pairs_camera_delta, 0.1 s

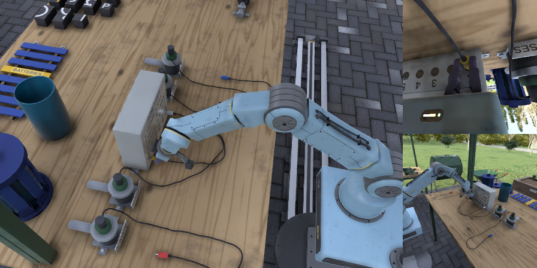R -148 88 1120, -41 46 78, -20 79 -58, 14. Camera 1018, 2 -58 -81

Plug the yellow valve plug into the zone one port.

position x=-10 y=-2 z=+2 rotation rx=+0.0 ry=-0.5 rz=+0.2 grip=-14
